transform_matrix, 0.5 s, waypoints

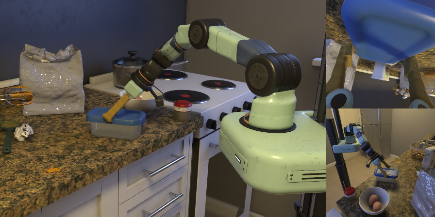R 359 -411 76, 60 -22 -77, 34 94 0, 96. Camera 419 783 459, -16 -94 -30, -99 16 3
matrix: -0.720 0.345 0.603 0.359 0.265 0.939 -0.221 -0.411 -0.642 0.001 -0.767 0.076; gripper: 0.096

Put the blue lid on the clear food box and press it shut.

matrix: -0.719 0.345 0.604 0.359 0.263 0.939 -0.223 -0.411 -0.644 -0.001 -0.765 0.064; gripper: 0.087
